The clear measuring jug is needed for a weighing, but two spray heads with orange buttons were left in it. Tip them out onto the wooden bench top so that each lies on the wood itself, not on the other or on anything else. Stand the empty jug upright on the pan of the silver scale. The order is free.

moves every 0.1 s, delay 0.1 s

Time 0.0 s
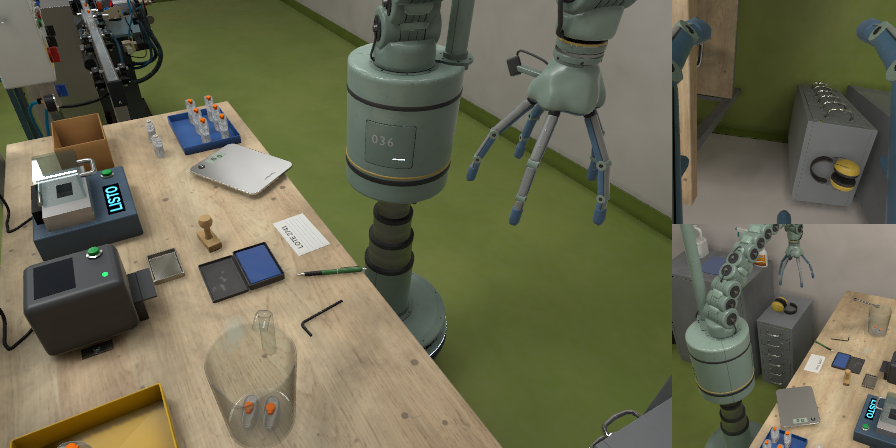C538 R577601405500600500595500468182t500400692i595469692m559581692r441581692l405469692e564511453

hold
R495500499
R488501497498501500500
R474501494496502499500
R459502493495503499500
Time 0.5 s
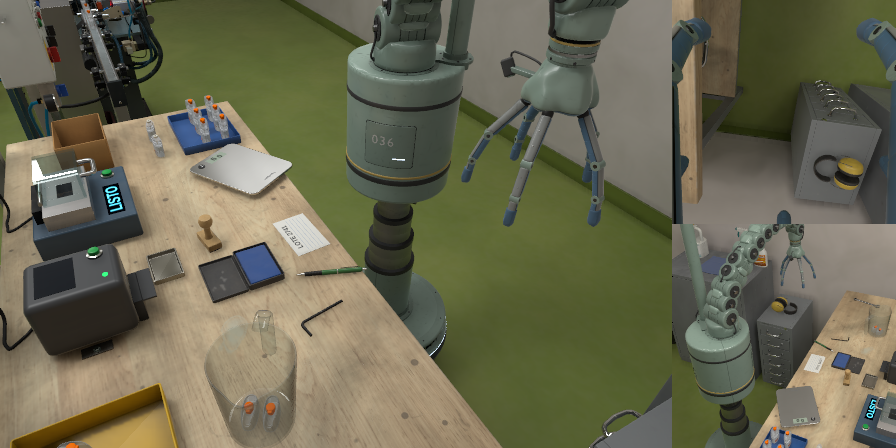C538 R573602403500600498594499467182t500400692i595469692m559581692r441581692l405469692e562510454

R450502489493504499500
R446503489492504499500
R446503488491503500500
R446503488491503501500
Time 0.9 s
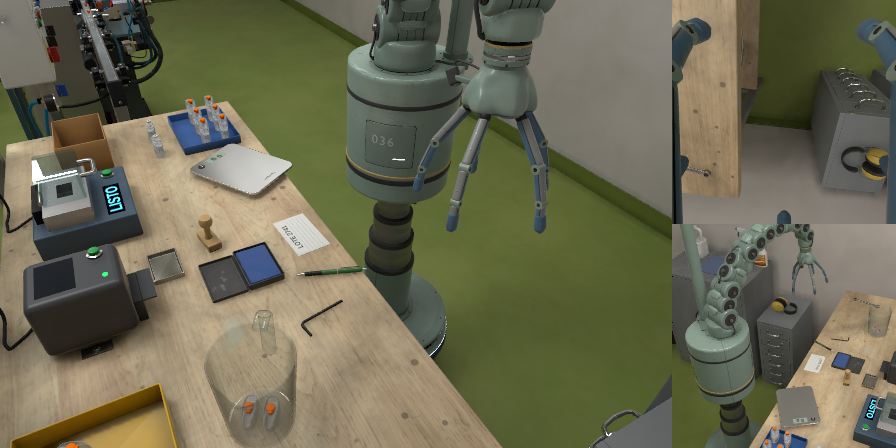C538 R552603399502599488593494463182t500400692i595469692m559581692r441581692l405469692e549507457

R445502487490503502500
R446503489490502503500
R446504488490502504500
R446504487490501505500
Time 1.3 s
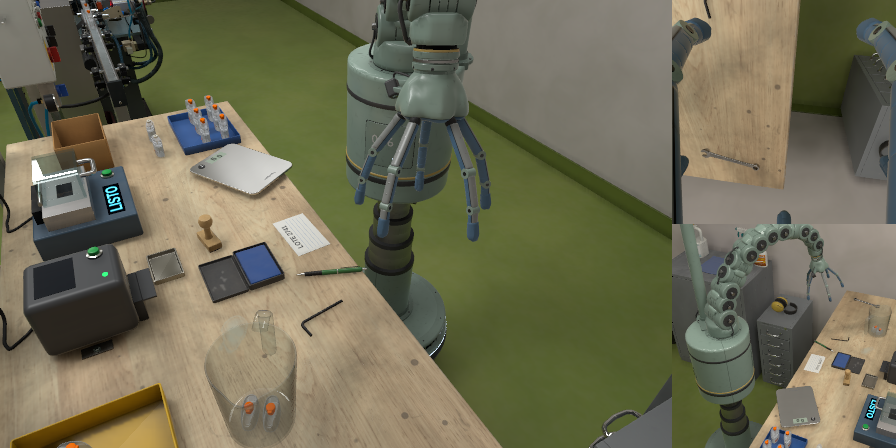C538 R528604393498597474591491460182t500400692i595469692m559581692r441581692l405469692e534505460

R447505488489500506500
R447504487488499507500
R447504487487498508500
R447506487487497510500
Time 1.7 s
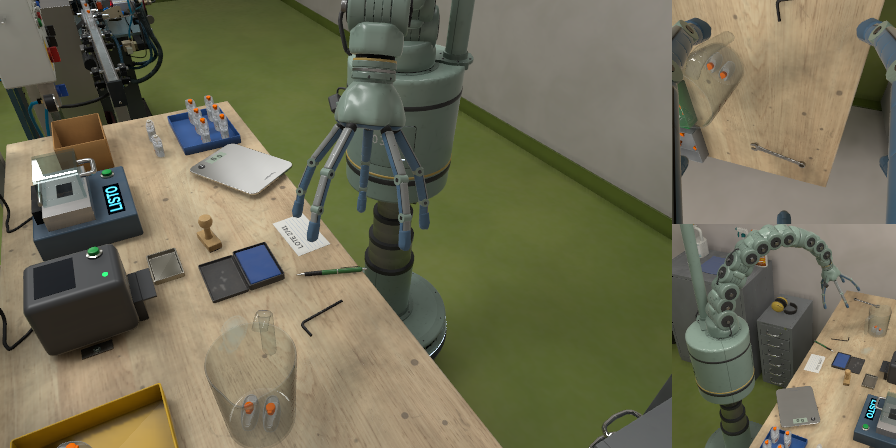C538 R504605387490591459592493462182t500400692i595469692m559581692r441581692l405469692e522507463

R451505487486495511500
R457505487486493512500
R465505490488491512500
R472504492489489512500
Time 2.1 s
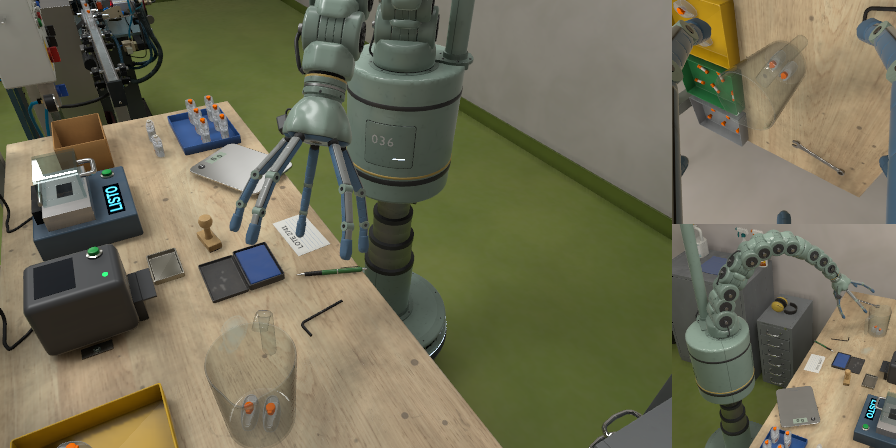C538 R486607382482581444595500470182t500400692i595469692m559581692r441581692l405469692e511512466

R479505494489487511500
R484505494490486511500
R487504495490487511500
R491504496491488510500
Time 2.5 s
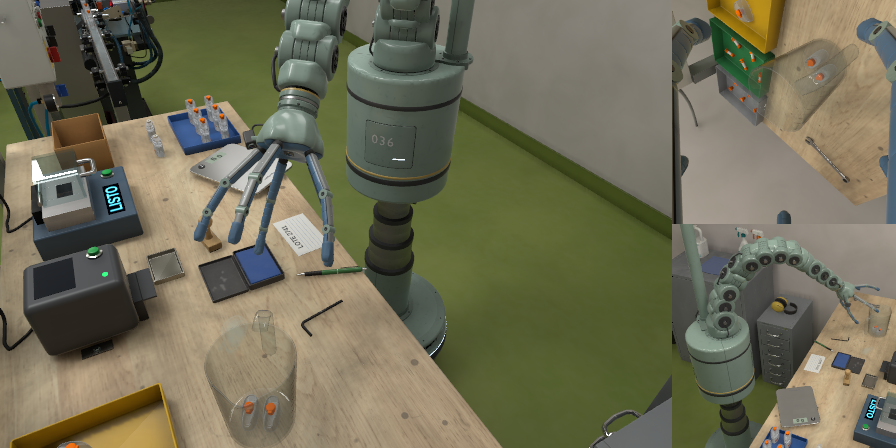C538 R475608377481567428598515489182t500400692i595469692m559581692r441581692l405469692e500518470

R496504498492491508500
R498503498494495505500
R499502499497498503500
hold
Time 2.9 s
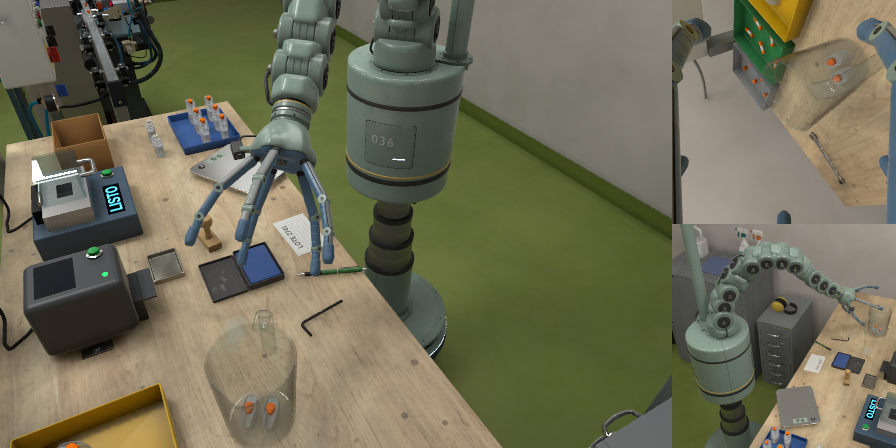C538 R473609376483559421597524498182t500400692i595469692m559581692r441581692l405469692e495524472

hold
R501501500499500500500
R500509498496499500500
R499519494493497501500
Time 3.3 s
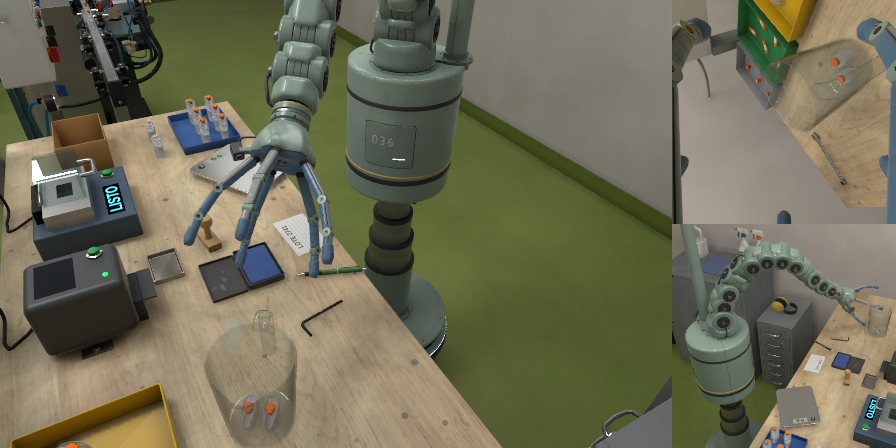C538 R473609376483557420597526498182t500400692i595469692m559581692r441581692l405469692e495524472

R498530489488496501500
R499537485485495501500
R498539480483495502500
R497537476483495502500
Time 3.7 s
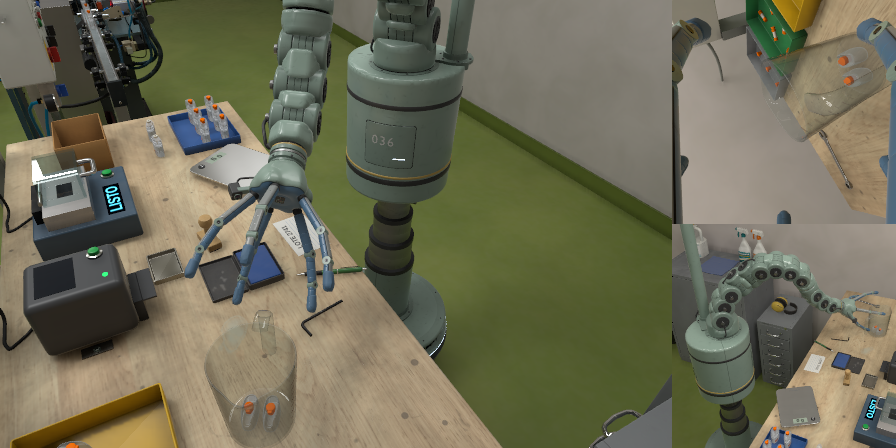C538 R473622369488542410596527499182t500400692i595469692m559581692r441581692l405469692e489540467

R497534472485496502500
R498529470487497502500
R499522470490498501500
R499516473493498501500
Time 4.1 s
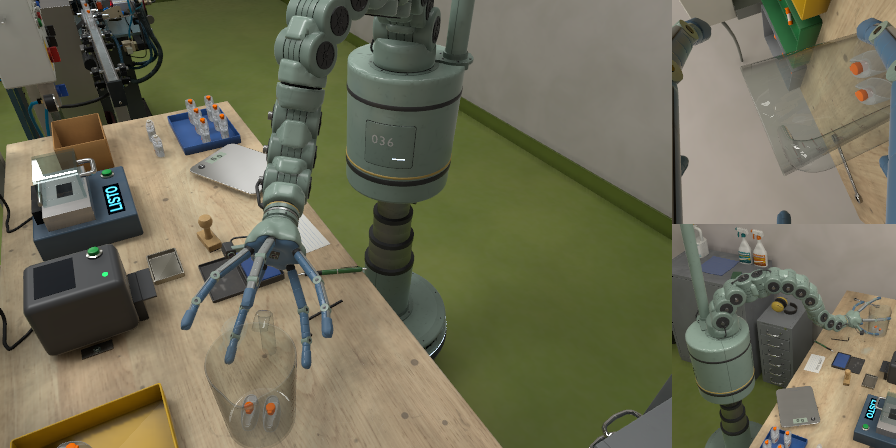C538 R472633358492524403595530500182t500400692i595469692m559581692r441581692l405469692e486568458

R499512478496499501500
R499508482
R500504486499501500500
R500502492
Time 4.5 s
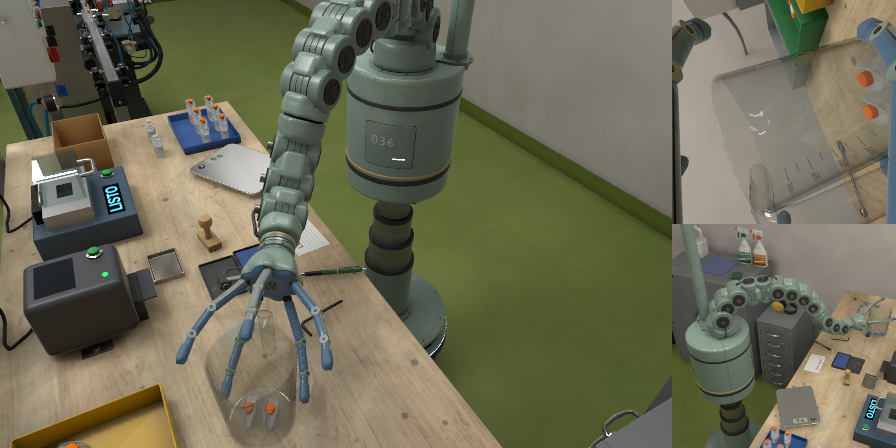C538 R471638348494518402595531500182t500400692i595469691m559581692r441581692l405469692e488581453

R499502496
hold
hold
hold
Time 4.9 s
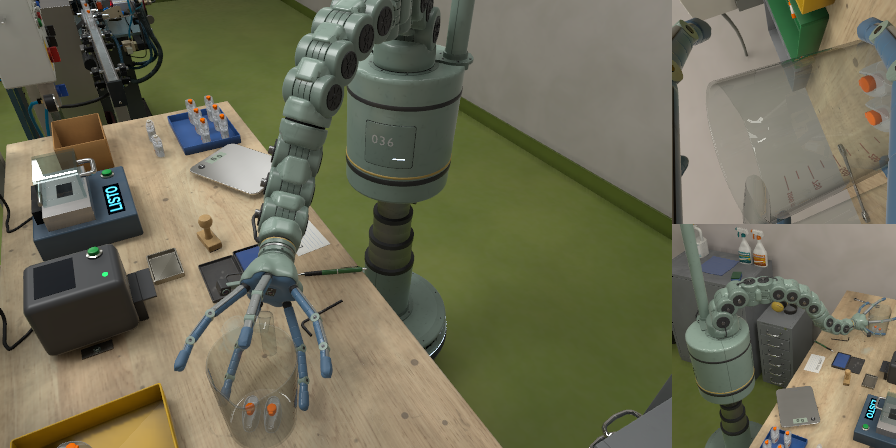C538 R471639346494518402595530499182t500400692i596469691m559581692r441581692l405469692e489583452

Rt500500498i497501499m498497499r502497499l503501499
R500500500t500508502r509488503l514505503
Rt500528508i495502500m497496500r515479506l519506505
Rt500528508i492503501m495493501r515479505l519506504
Rt500529505i491503501r515479503l514505501
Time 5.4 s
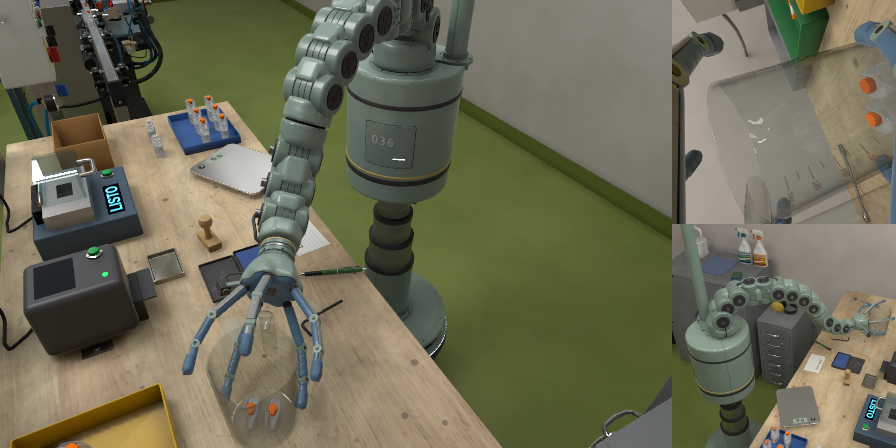C538 R471639346494518402595530499158t500419697i592470691m556577691r453565696l421474695e489583452

Rt500518502i490503501m495493501r515479502l509503500
Rt500514501i487504502m494491501r515479500l509503499
Rt500515500i484505503m493491501r515479499l509503499
Rt500519500i483506503l508503498
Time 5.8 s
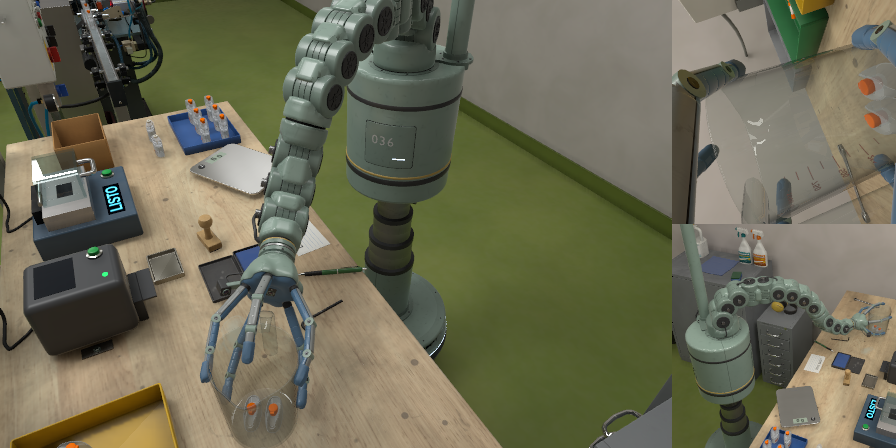C538 R471639346494518402595530499134t500436700i589471690m555575690r463551698l436479695e489583452

Rt500524500l508503498
Rt500529500i485505503r515479499l508503498
hold
R500498500
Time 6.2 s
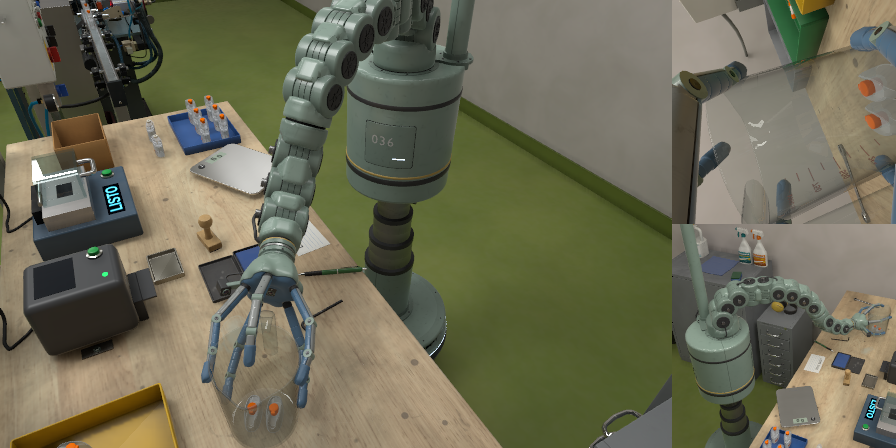C538 R471639346494518402595530499134t500438700i588471690m555576689r462552698l445482693e489583452

R500492501500500499500t500513499l502501499
R500485501499501497500t500514499
R501481501499502491500t500517499
R503481501500502485500t500524499
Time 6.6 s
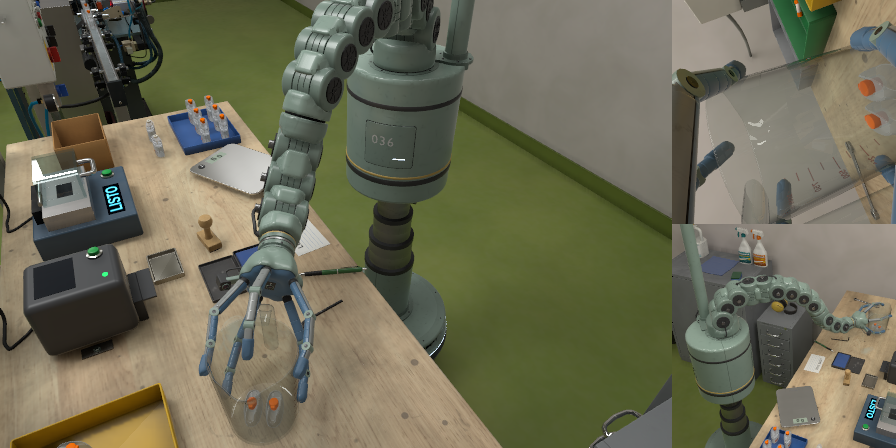C538 R471635346493517402596527498135t500437699i588471690m555576689r463551698l449484692e489580452

R503485502501503482500t500530499
R504491503501503481500t500531498
R506495504501503481500
R507497505501504481500
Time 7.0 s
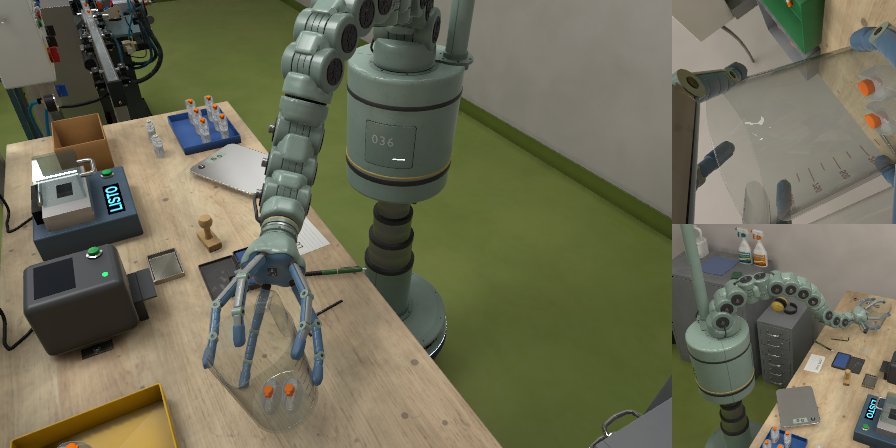C538 R473630347494519402600500493134t500439699i587472690m555576689r462552698l449484691e489572452

R508499506502504481500
R509501506502504481500
R508501507502504482500
R509502507503504482500
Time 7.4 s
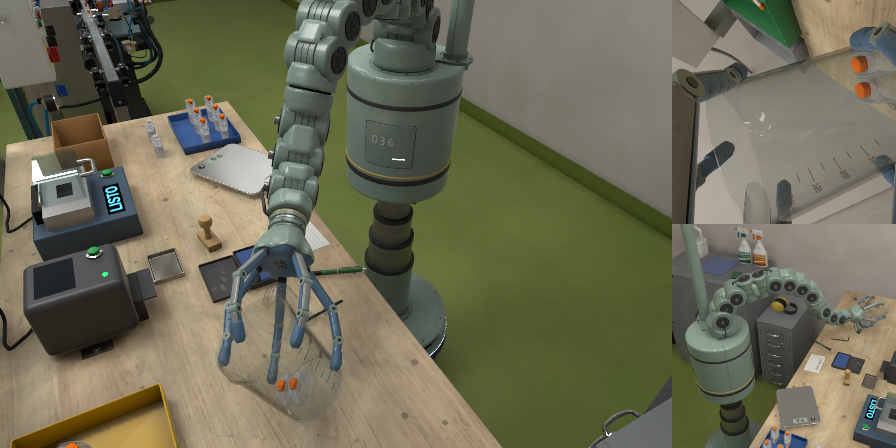C538 R476629350493523403596476488134t500439699i587472690m555576689r462552698l449484691e491568453

R510503507503504481500
R509504507502505481500
R509506507502505482500
R508509507503505482500
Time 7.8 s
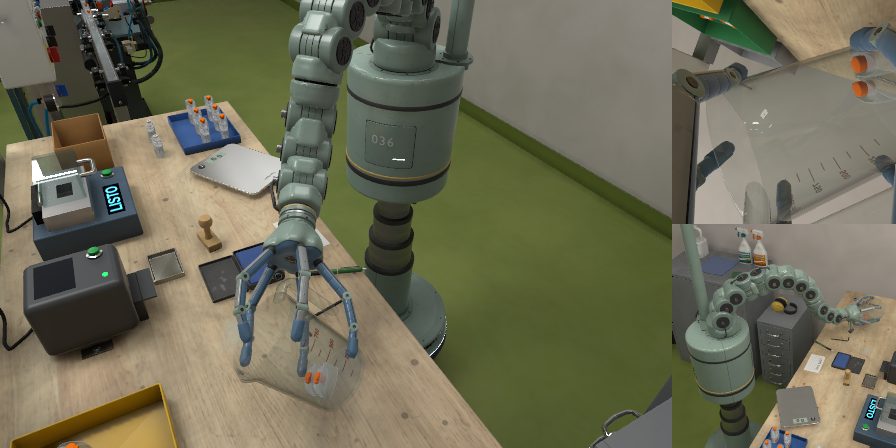C538 R480632353494528404583448479134t500439699i587472690m555576689r462552698l449484691e493564454

R508511506503505482500
R508513506502506482500
R508515505501506482500
R506515505501506481500
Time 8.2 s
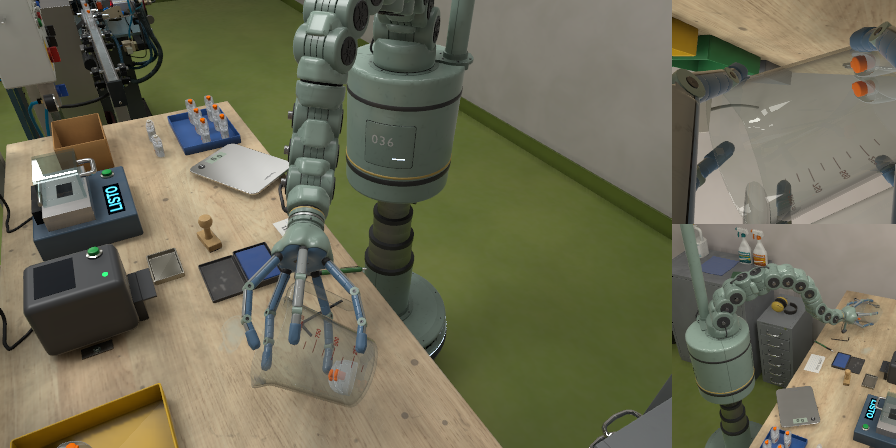C538 R484637356494532406564429472134t500439699i587472690m555576689r462552698l449484691e495565454

R504515504501506481500
R503514502501507482500
R501511501500507482500
R500508500499506482500
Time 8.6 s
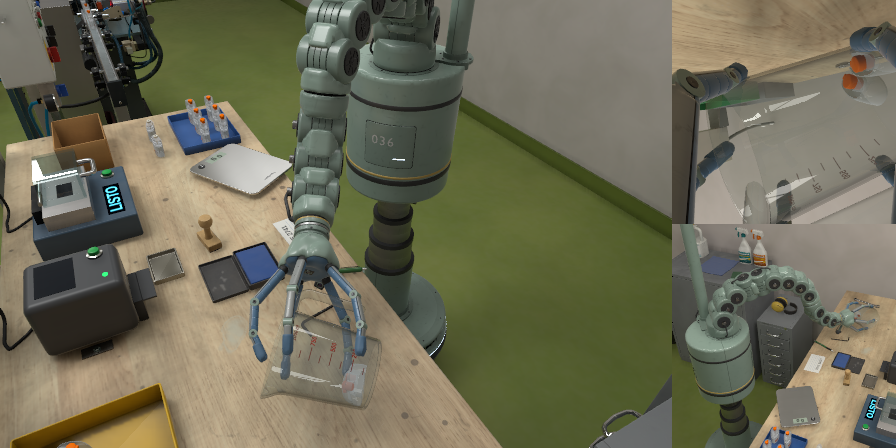C538 R486644357494535406539415466134t500439699i587472690m555576689r462552698l449484691e496569453

R499504501499506484500
R500501501500505486500
R501499500500504488500
R500500500500503490500
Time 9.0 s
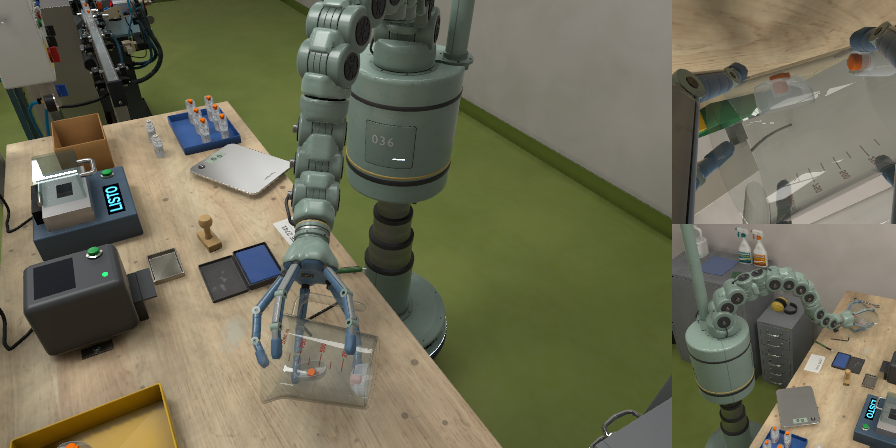C538 R486645357494534406518408465134t500439699i587472690m555576689r462552698l449484691e496571453

R500500500499503492500
R500499500499503492500
R502499499500503492500
R503500498500503492500
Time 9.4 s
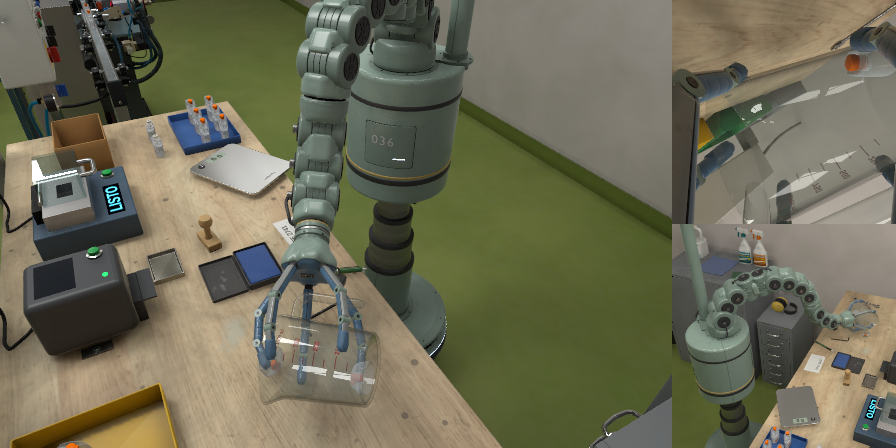C538 R486645357494534406504406466134t500439699i587472690m555576689r462552698l449484691e496571453

R505500498499503492500
R505499498499503492500
R506499498500503493500
R506500497500502493500
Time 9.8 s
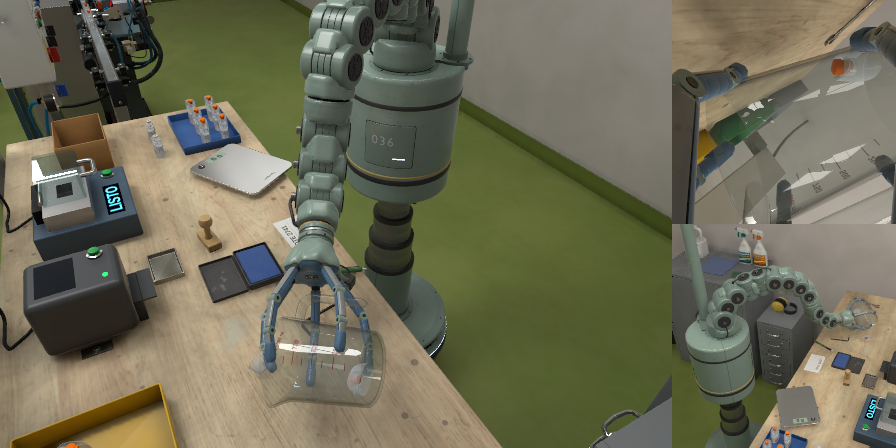C538 R487645356494534406490406467134t500439699i587472690m555576689r462552698l449484691e498571452

R506500497500502492500
R505499498499503492500
R505499498499503492500
R504500498500502493500
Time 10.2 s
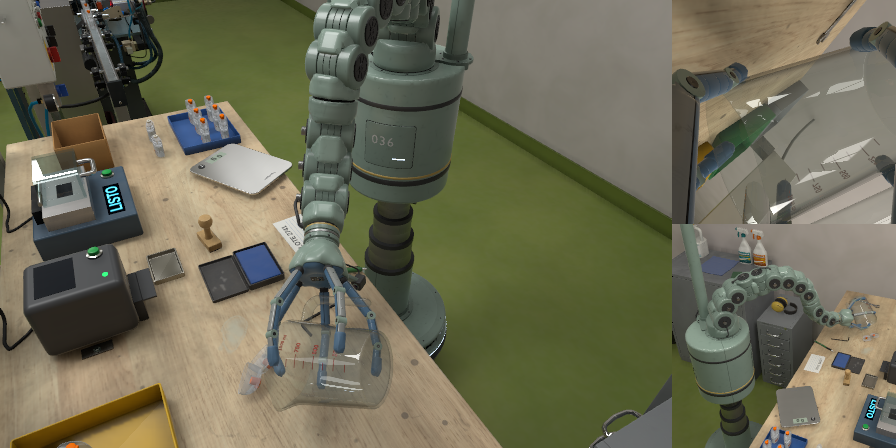C538 R490645355494534406478408468134t500439699i587472690m555576689r462552698l449484691e500570451

R503500499500502495500
R502499499500501497500
R501499500500501498500
R499499500
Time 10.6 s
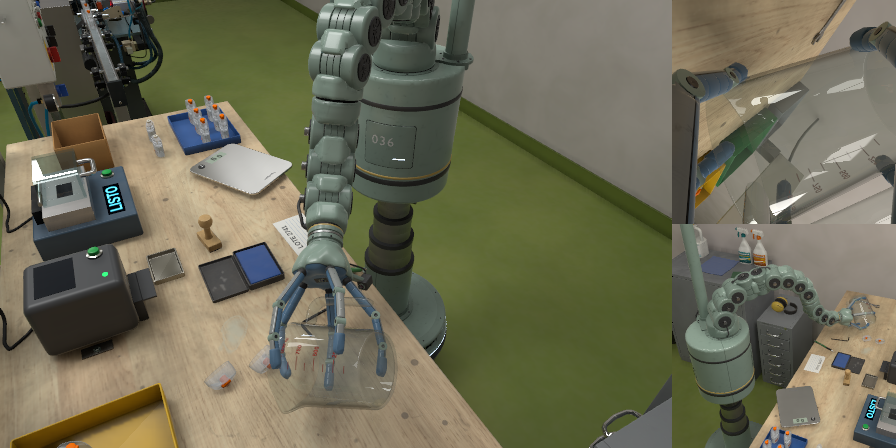C538 R491645354494535406472410468134t500439699i587472690m555576689r462552698l449484691e501570450

hold
hold
hold
hold
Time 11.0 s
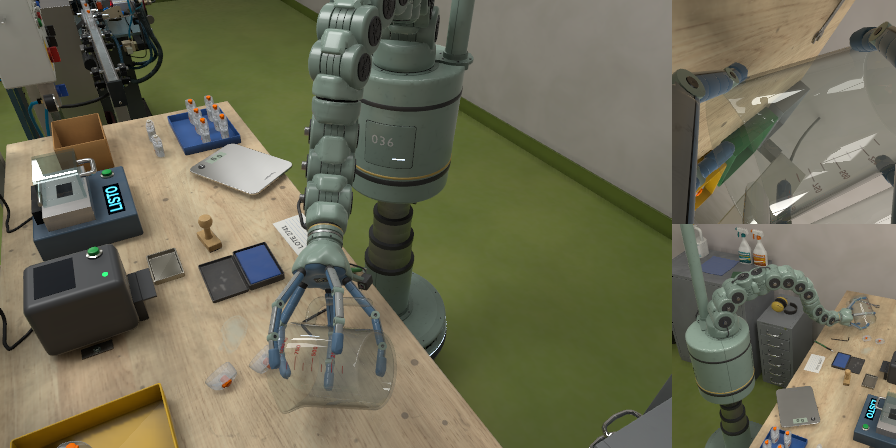C538 R491645354494535406471410469134t500439699i587472690m555576689r462552698l449484691e501570450

R500493501500500501500
R500487502500501504500
R499481504499503509500
R499478507500504514500
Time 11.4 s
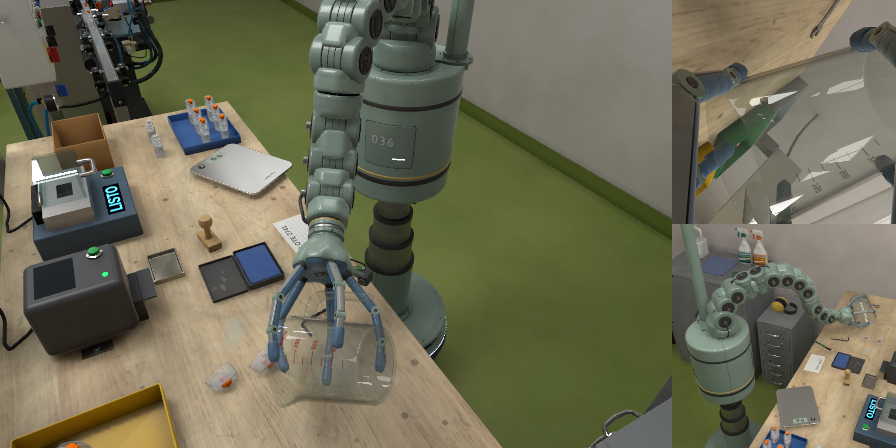C538 R490641355491534406474408469134t500439699i587472690m555576689r462552698l449484691e502568451

R498477511501505517500
R497478515502506517500
R496479518503508517500
R495480520503510517500
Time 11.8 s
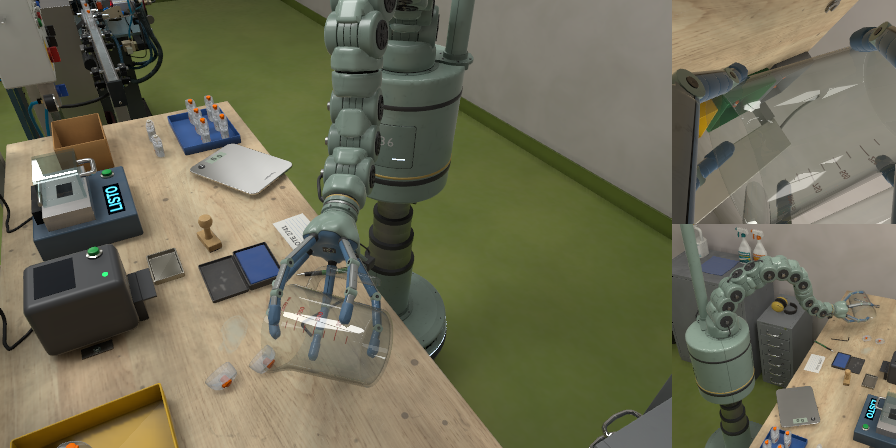C538 R488631361476532408495405468134t500439699i587472690m555576689r462552698l449484691e508559453

R494482523504510516500
R492483526505511516500
R491485528506512515500
R492485529506512514500
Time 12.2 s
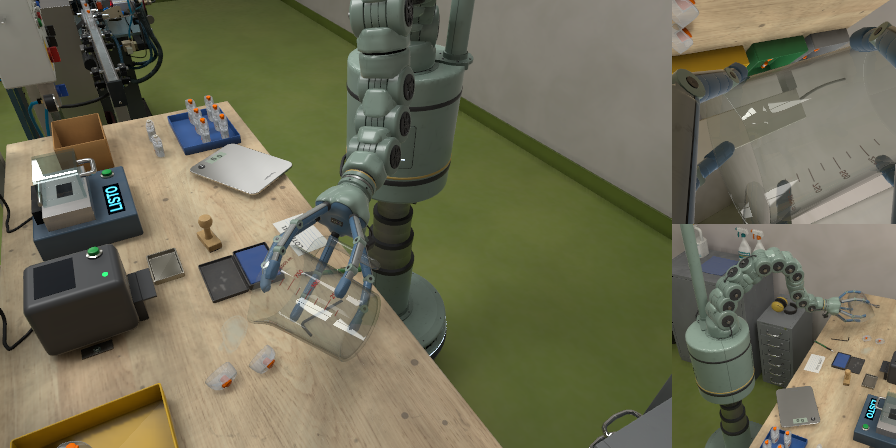C538 R485624372455530416512409461134t500439699i587472690m555576689r462552698l449484691e518551454

R491487531507513514500
R490488533509513513500
R490487533509513512500
R489488535509514512500
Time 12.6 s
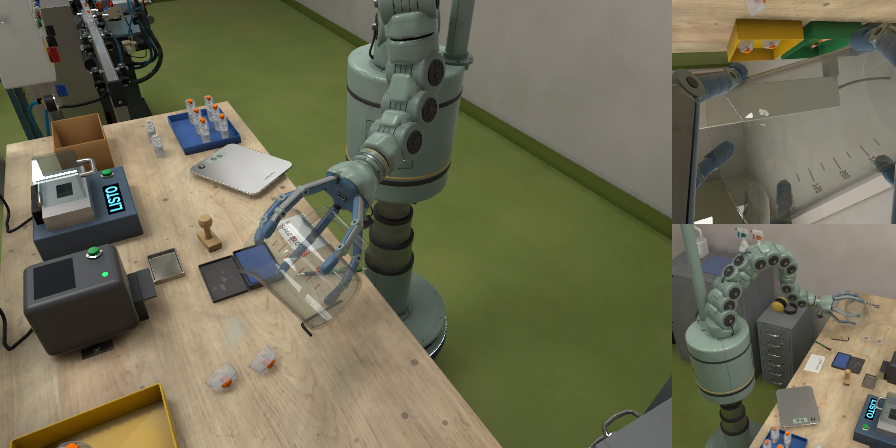C538 R480618386436529429521417448134t500439699i587472690m555576689r462552698l449484691e528546456

R489491536509514511500
R489492537510514510500
R488492538511514509500e506497503
R489493539511514509500e503498503
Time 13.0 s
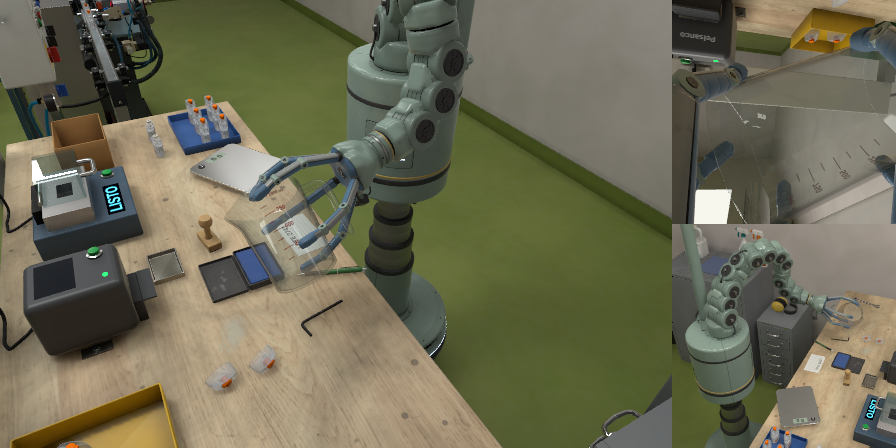C538 R474613403420527447521430432134t500439699i587472690m555576689r462552698l449484691e535542457

R488493539511514508500
R488494539512514507500
R487494540513514507500
R486495541513515506500
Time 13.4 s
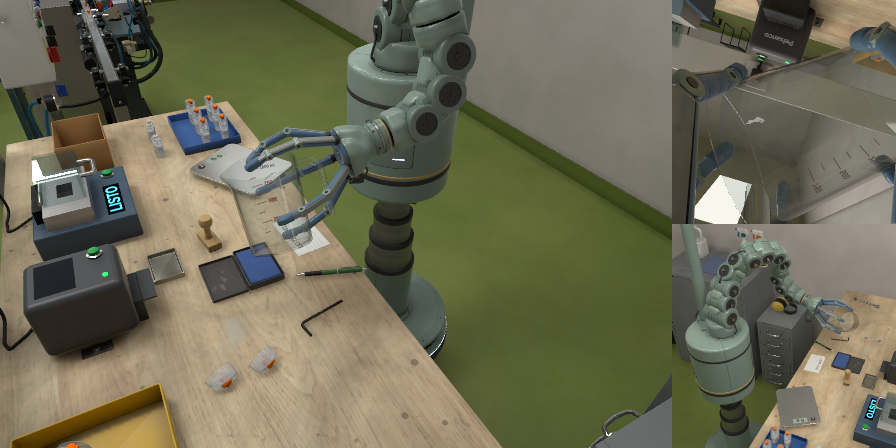C538 R469611418410526465515443419134t500439699i587472690m555576689r462552698l449484691e536541459

R487497541513515504500
R487497541513514504500
R486498541513514504500
R486499541513514502500
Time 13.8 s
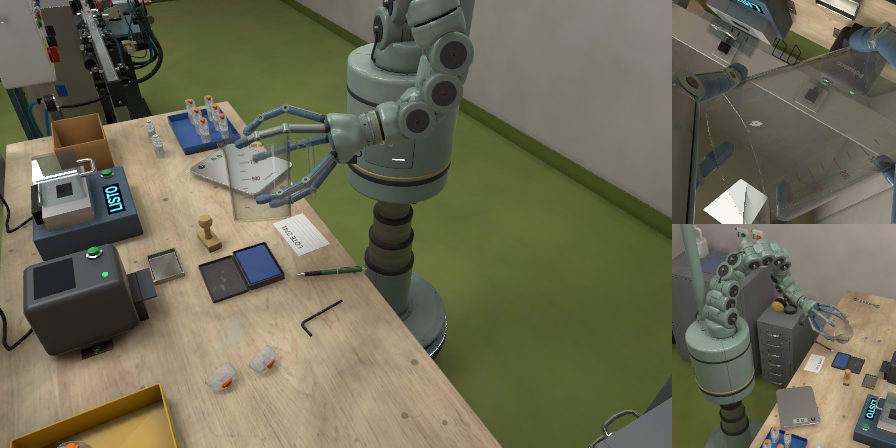C538 R463609440403524492498463407134t500439699i587472690m555576689r462552698l449484691e534541459

R486499542514514501500
R486499542514514501500
R486501542514514500500
R487502541514513499500
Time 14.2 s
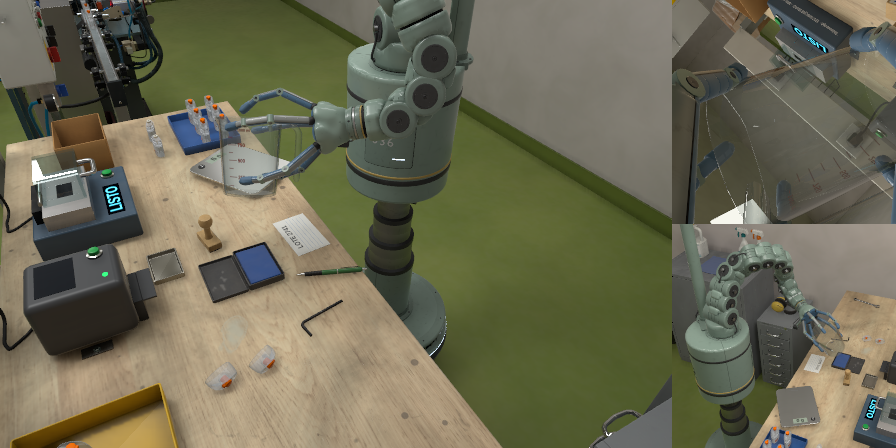C538 R457609460404522517480483404134t500439699i587472690m555576689r462552698l449484691e528542460

R486502542514513498500
R487503542514513497500
R486505541513513496500
R487506541513513495500
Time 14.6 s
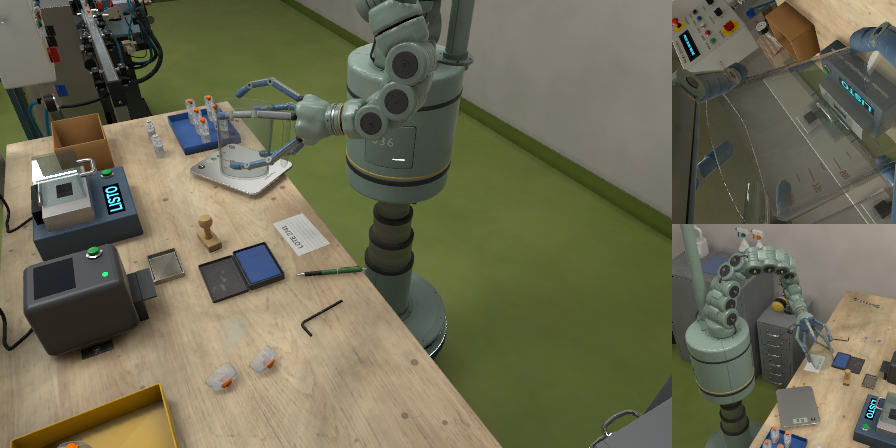C538 R452610479410520539461505408134t500439699i587472690m555576689r462552698l449484691e520545462

R487507541514512494500
R487509541513511494500
R486514544510512495500
R487519545507511496500
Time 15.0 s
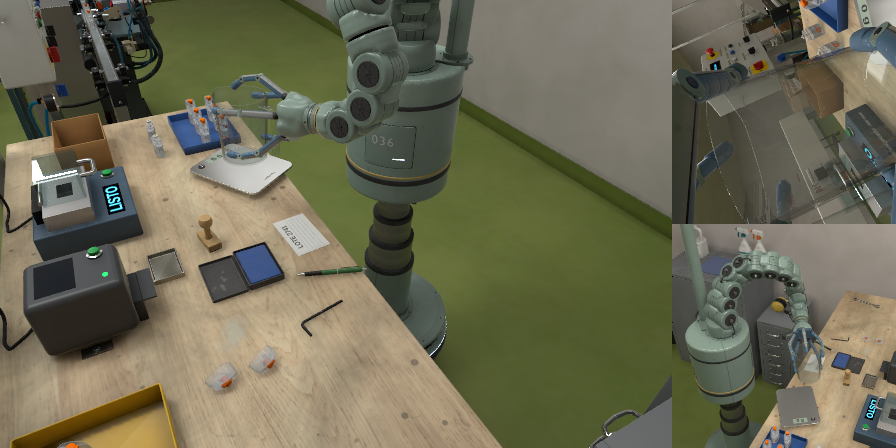C538 R447614499420518557447525419134t500439699i587472690m555576689r462552698l449484691e509549465

R489526540503507498500
R492530531500503499500
R496530519e501524479
R498527509
